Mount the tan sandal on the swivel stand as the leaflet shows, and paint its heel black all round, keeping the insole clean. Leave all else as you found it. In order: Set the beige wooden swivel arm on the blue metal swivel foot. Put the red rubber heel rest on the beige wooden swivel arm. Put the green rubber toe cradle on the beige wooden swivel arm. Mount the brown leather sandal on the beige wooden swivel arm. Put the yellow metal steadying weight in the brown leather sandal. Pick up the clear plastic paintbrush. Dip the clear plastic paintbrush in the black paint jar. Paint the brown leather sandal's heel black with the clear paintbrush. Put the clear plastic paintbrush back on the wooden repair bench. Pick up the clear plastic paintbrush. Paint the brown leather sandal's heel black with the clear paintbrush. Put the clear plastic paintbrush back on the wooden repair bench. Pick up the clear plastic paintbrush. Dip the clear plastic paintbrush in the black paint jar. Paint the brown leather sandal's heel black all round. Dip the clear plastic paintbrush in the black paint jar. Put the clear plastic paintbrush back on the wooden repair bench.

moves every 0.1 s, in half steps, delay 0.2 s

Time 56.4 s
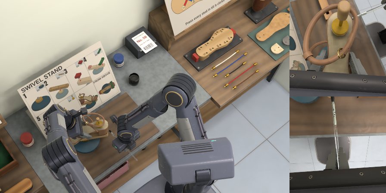C562 R493922409500600499572500570004e536798412 L452923430549587511522500403052e440823365

R487496559500452500500
R504498552500478500500
R513498530
R512500514
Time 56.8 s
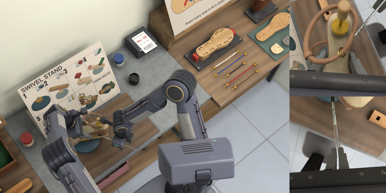C562 R489922416501600500536500593004e538802419 L452923430549586511522500403052e440823365

R513500506
R515500504502506500500
R517500504
R517500506
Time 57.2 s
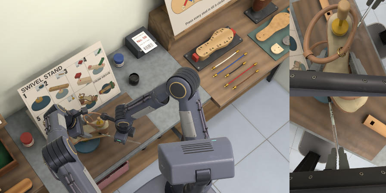C562 R490922420500600499531501595005e540803421 L452923431549586512523500403052e440823365

R517500506
R519500505
R521500517502494500500
R524500537502476500500
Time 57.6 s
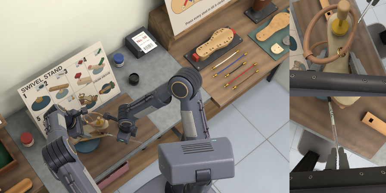C562 R493922420500600499531501595005e542802421 L452923431549586512523500403052e440823365

R521500558502456500500
R519500570502444500500
R512498525502472500500
R501492455502520500500
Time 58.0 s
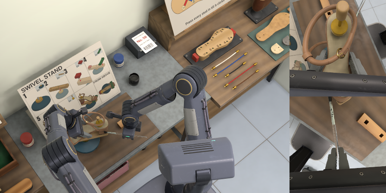C562 R497922427501600499511501599005e547803424 L452923431549586512524501403052e440823365

R496490446502534500500
R497494494
R501500534500494500500
R504502542500478502500
